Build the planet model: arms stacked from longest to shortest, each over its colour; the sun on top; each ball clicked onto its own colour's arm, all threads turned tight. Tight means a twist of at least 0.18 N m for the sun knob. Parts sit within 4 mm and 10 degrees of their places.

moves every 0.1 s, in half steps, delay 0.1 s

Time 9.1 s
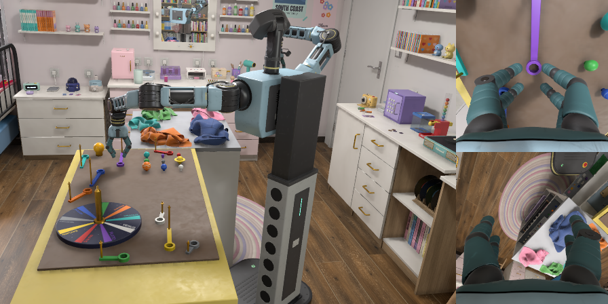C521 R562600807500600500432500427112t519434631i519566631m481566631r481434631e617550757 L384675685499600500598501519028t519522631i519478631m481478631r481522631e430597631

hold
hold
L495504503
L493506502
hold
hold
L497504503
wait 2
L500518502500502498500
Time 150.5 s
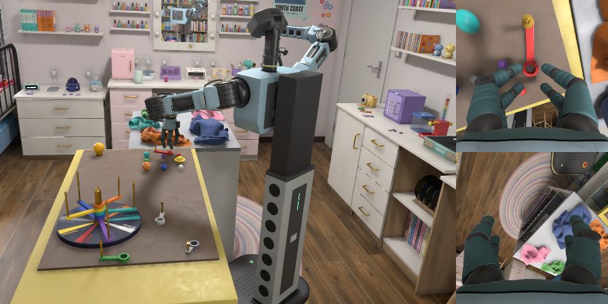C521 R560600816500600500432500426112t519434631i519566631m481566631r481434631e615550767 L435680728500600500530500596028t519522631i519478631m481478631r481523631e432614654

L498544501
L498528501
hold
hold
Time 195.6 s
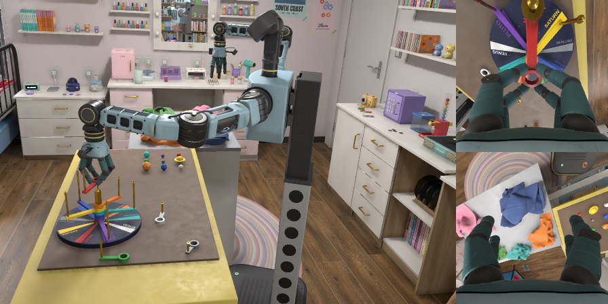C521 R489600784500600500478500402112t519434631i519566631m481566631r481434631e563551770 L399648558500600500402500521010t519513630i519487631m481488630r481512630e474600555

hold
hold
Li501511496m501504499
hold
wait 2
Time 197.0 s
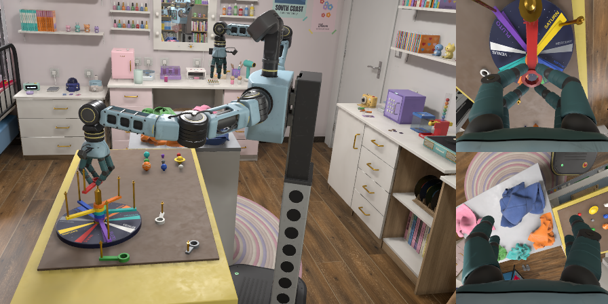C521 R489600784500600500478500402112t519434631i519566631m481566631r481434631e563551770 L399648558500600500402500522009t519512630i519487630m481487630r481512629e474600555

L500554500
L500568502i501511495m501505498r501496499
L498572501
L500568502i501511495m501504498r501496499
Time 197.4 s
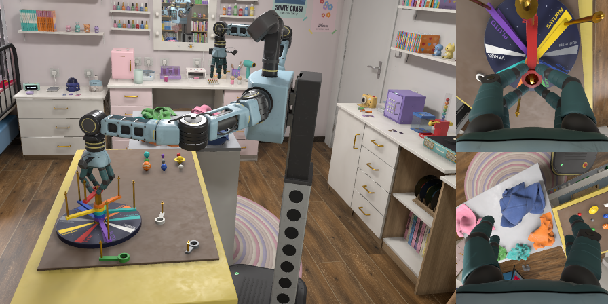C521 R489600784500600500478500402112t519434631i519566631m481566631r481434631e563551770 L399659558500600500403500522009t519513630i519487630m481488630r481512629e475603555

L500554502i501511496m501504499r501496499
L500540502
hold
L498510501
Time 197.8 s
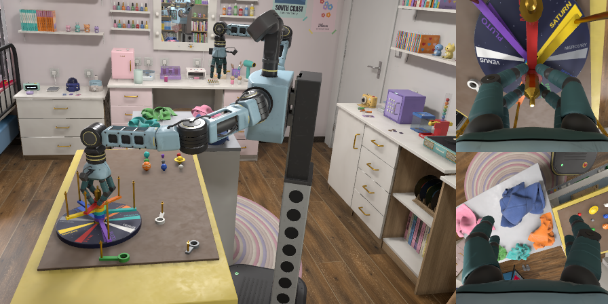C521 R489600784500600500478500402112t519434631i519566631m481566631r481434631e563551770 L399666558500600500403500522009t519513630i519487630m481488630r481512630e475605555

hold
hold
hold
Lt500495498i501509497m501503499r501497499
Lt500498500i500503499m500501500r500499500
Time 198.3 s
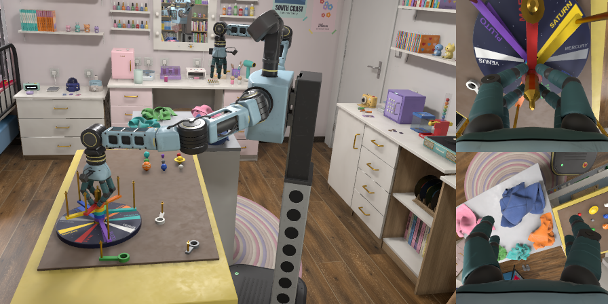C521 R489600784500600500478500402112t519434631i519566631m481566631r481434631e563551770 L399666558499600500403500522011t519513630i519486631m481487630r481512630e474605555

Lt500501500i500499500m500499500r500501500
Lt500503500i500497500m500497500r500503500
Lt500505500i500495500m500495500r500505500
Lt500508500i500493500m500491500r500509500
Li500493500m500491501r500510501
Li500496501m500494501r500506501
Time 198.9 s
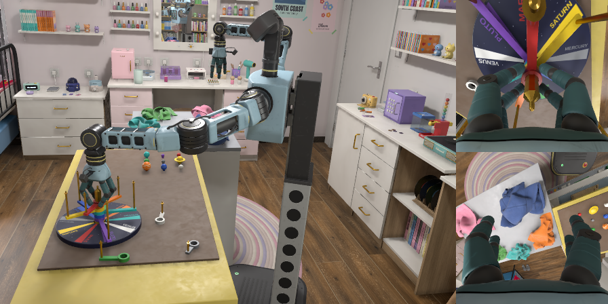C521 R489600784500600500478500402112t519434631i519566631m481566631r481434631e563551770 L399667558500600500403500522025t519521630i519480631m481480630r481520630e474605555

Lt500501501m500498501r500502501
hold
Lm500501500
hold
L500498502
L500480502
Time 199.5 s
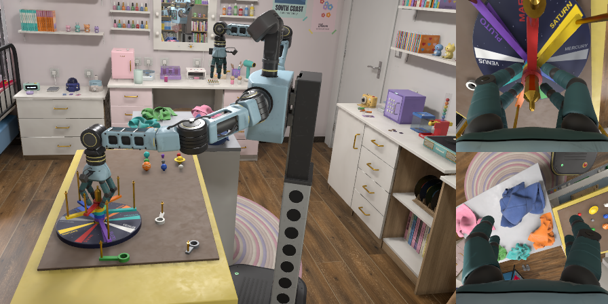C521 R489600784500600500478500402112t519434631i519566631m481566631r481434631e563551770 L399667558500600500403500522028t519522631i519478632m481478631r481522631e475605555

L500454502
L500418498
L506392491500496500500
L522386471500488498500
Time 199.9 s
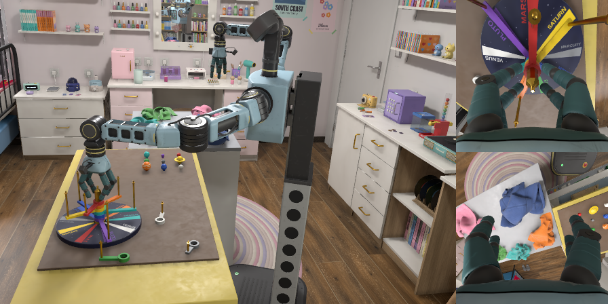C521 R489600784500600500478500402112t519434631i519566631m481566631r481434631e563551770 L399654557499600500402499522028t519522631i519478632m481478631r481522631e475602554

L540402442500474498500
L557434416500452498500
L570466396500432498500
L570490398500416498500
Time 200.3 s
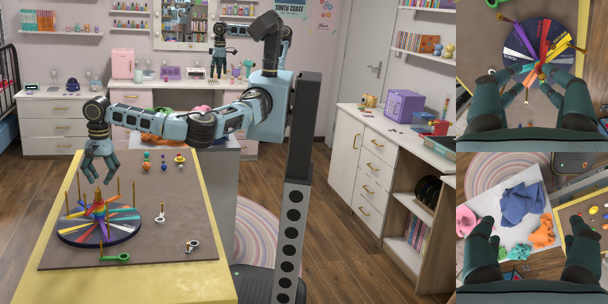C521 R489600784500600500478500402112t519434631i519566631m481566631r481434631e563551770 L408641544500600500400500497028t519522631i519478632m481478631r481522631e483597547

L563500407500408500500
L553508423498406500500
L547518431499406498500
L540542440500406498500
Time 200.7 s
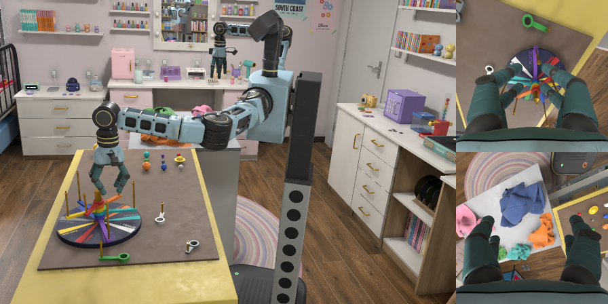C521 R489600784500600500478500402112t519434631i519566631m481566631r481434631e563551770 L419642528499600500417500444028t519522631i519478632m481478631r481522631e493596541

L537566444500406498500
L534590447500406500500
L533606451498406500500
L530612456498410500500
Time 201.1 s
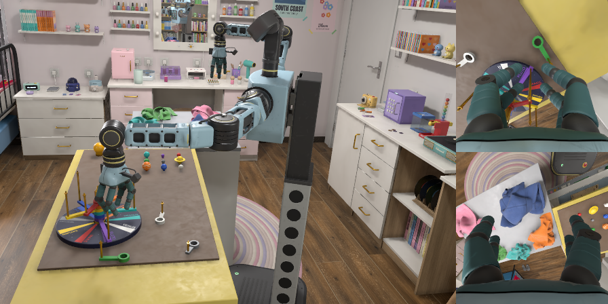C521 R489600784500600500478500402112t519434631i519566631m481566631r481434631e563551770 L425656518500600500462500408028t519522631i519478632m481478631r481522631e498596539

L526608461500416500500
L520588472500434500500
L515564481500454500500
L508538492498474500500
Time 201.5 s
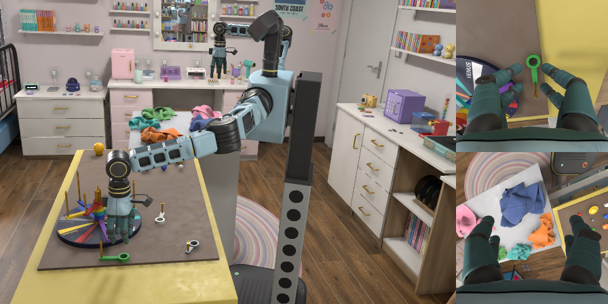C521 R489600784500600500478500402112t519434631i519566631m481566631r481434631e563551770 L429672512500600501504501400028t519522631i519478632m481478631r481522631e498598539

L502520499
hold
hold
L500500502500500500500
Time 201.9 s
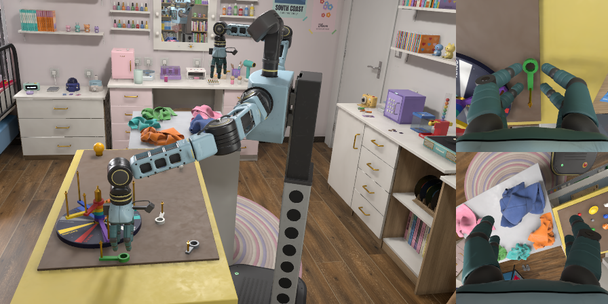C521 R489600784500600500478500402112t519434631i519566631m481566631r481434631e563551770 L430675511500600500509500400028t519522631i519478632m481478631r481522631e497599540

hold
hold
hold
L499516506
L500532508
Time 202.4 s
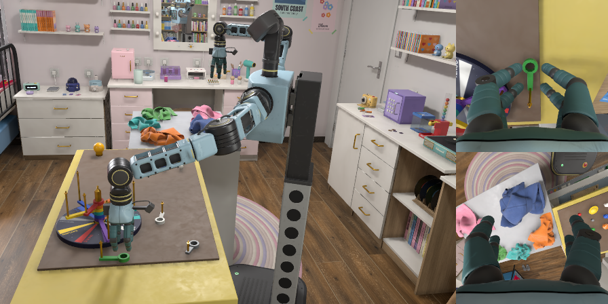C521 R489600784500600500478500402112t519434631i519566631m481566631r481434631e563551770 L430675511500600500509500400028t519522631i519478632m481478631r481522631e497599540

L500548508
L499554506
L499550506
L499540504
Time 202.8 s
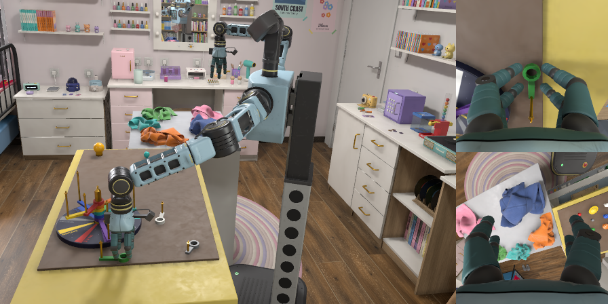C521 R489600784500600500478500402112t519434631i519566631m481566631r481434631e563551770 L430684512501600500509500400028t519522631i519478632m481478631r481522631e495602541

hold
L501510504
hold
Lt500494500i500506500m500505500r500498500
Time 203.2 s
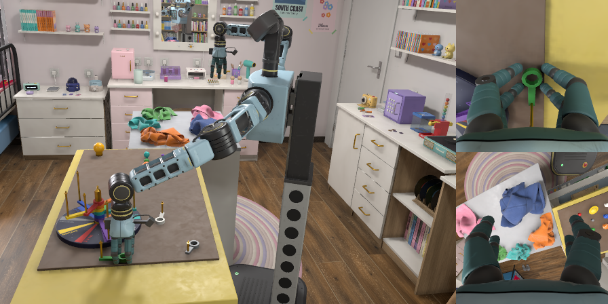C521 R489600784500600500478500402112t519434631i519566631m481566631r481434631e563551770 L430687512500600500510500400027t519522631i519478631m481478631r481523631e494603541

L500504502r500499500
Lt500494500m500505500
Lt500499499i500506500m500505500
Li500506500m500505500
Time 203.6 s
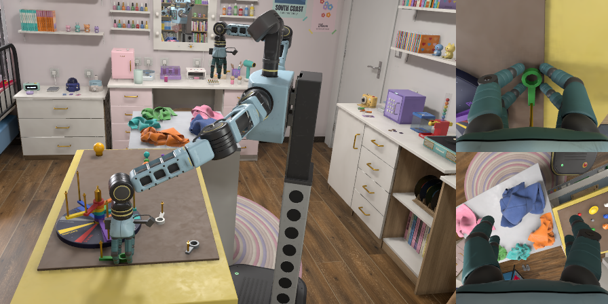C521 R489600784500600500478500402112t519434631i519566631m481566631r481434631e563551770 L430687512500600500510500400021t519519632i519482632m481483631r481522631e494603541

Li500506500m500505500
Li500507500m500505500
Li500507499m500505500
Li500507499m500505500
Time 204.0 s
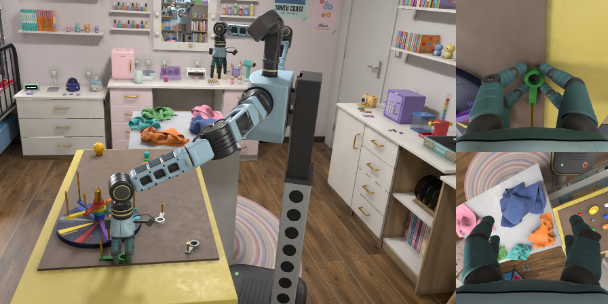C521 R489600785500600500478500402112t519434631i519566631m481566631r481434631e563551770 L430686513500600500510500400016t519519631i519487632m481489631r481522631e494603542

Li500507499m500501500
Li500506500
Li500505500
Lt500497499i500504498m500505498r500495499
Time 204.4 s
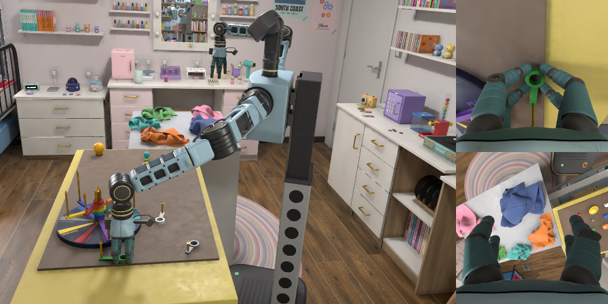C521 R489600785500600500478500402112t519434631i519566631m481566631r481434631e563551770 L430687513500600500510500400010t519519631i519492632m481489631r481522631e494603541

Lt500494498i500508496m500510496r500490497
Lt500493498i500510495m500512495r500487496
hold
L499502504
hold
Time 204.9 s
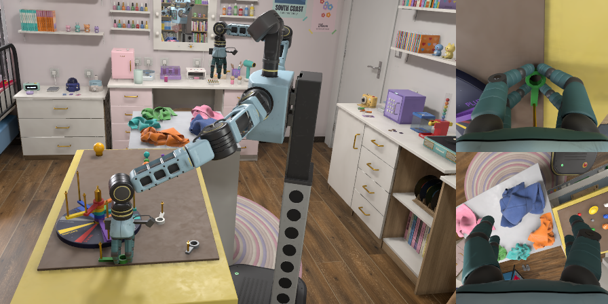C521 R489600784500600500478500402112t519434631i519566631m481566631r481434631e563551770 L430687512500600500510500400002t519515630i519496629m481492630r481520631e494603541

hold
L499480504500502500500
L497452505
L493412511500508500500
L489380518500514500500
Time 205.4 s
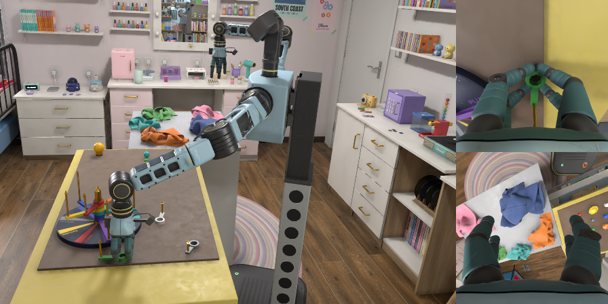C521 R489600784500600500478500402112t519434631i519566631m481566631r481434631e563551770 L429682512500600500508500400002t519515630i519497629m481492630r481520631e497600540

L485358525500520500500
L481350532500526500500
L475350539500534498500
L467360547500544498500
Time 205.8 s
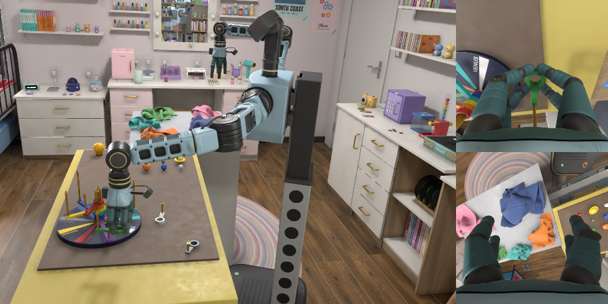C521 R489600784500600500478500402112t519434631i519566631m481566631r481434631e563551770 L427657516499600499496499400002t519515630i519497629m481492630r481520631e500595539

L457392563500558498500
L447430579500572498500
L439472592500586498500
L433502600500594500500
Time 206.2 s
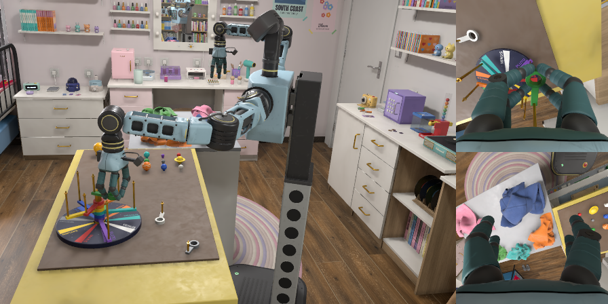C521 R489600784500600500478500402112t519434631i519566631m481566631r481434631e563551770 L420640527500600500460500408002t519515630i519497629m481492630r481520631e492596542

L430520604500596500500
L430526604500596500500
L433528600500594500500
L437530593500588500500
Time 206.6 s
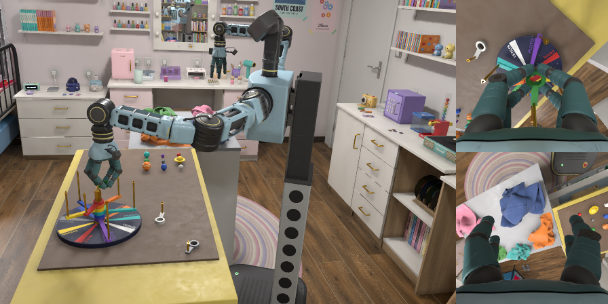C521 R489600784500600500478500402112t519434631i519566631m481566631r481434631e563551770 L408642545500600500416500446002t519515630i519497629m481492630r481520631e481600549

L450526574500570500500e460506535
L464520553500548502500
L479512532500528502500
L490506516
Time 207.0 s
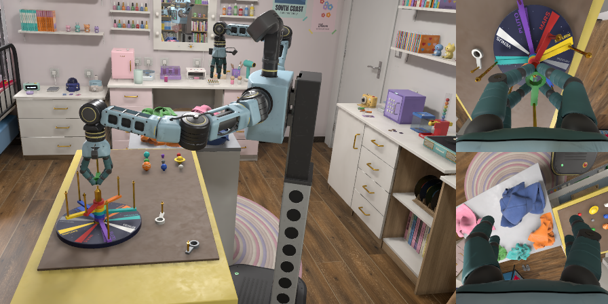C521 R489600784500600500478500402112t519434631i519566631m481566631r481434631e563551770 L400647557500600499401500483002t519515630i519497629m481492630r481520631e474601555

L496504507502506500500
hold
hold
hold
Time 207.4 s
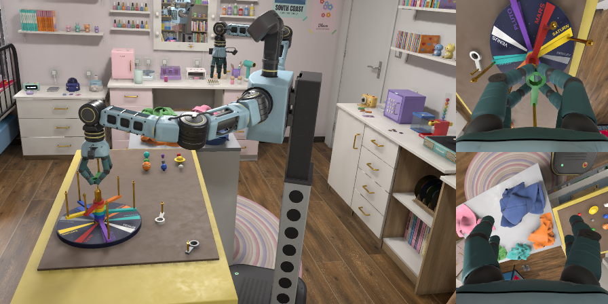C521 R489600784500600500478500402112t519434631i519566631m481566631r481434631e563551770 L399647558500600500401500487002t519515630i519497629m481492630r481520631e474601555

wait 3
L503514503498496500500
L508528500498494500500
L508546500
L504558501
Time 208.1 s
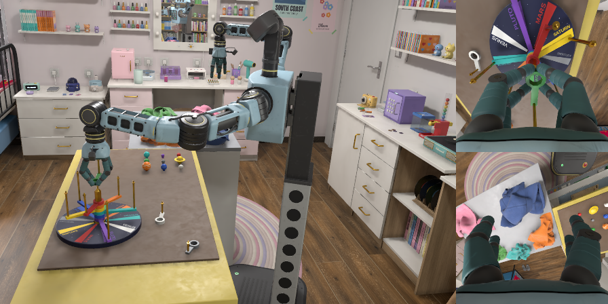C521 R489600784500600500478500402112t519434631i519566631m481566631r481434631e563551770 L400650558500600499401500485002t519515630i519497629m481492630r481520631e475602554

L500562502
L498558501
L498546501
L498534501
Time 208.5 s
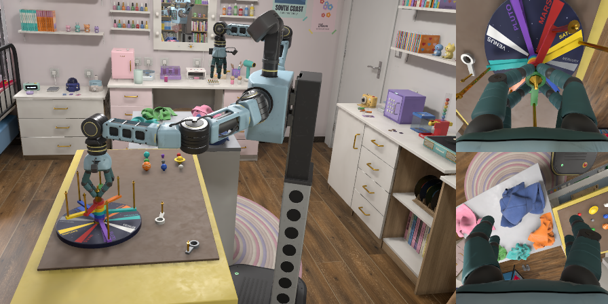C521 R489600784500600500478500402112t519434631i519566631m481566631r481434631e563551770 L400660558500600500401500485002t519514630i519497629m481492630r481520631e476605554

L498520501
hold
hold
hold
